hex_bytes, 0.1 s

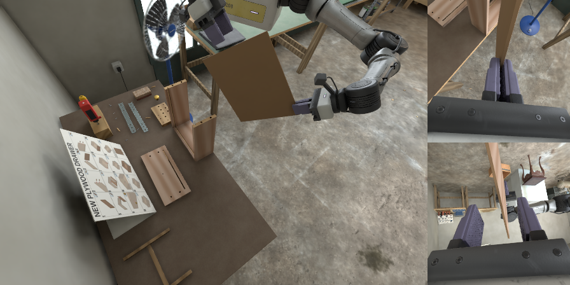R 39 313 567, 58 76 -27, 43 -1 90, 50. L 303 477 444, -69 65 32, 43 0 90, 4. Base. Camera 1700, 4 85 53, 100 -5 0

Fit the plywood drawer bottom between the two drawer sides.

80080080080080080078680880380A800800800FFF800800800
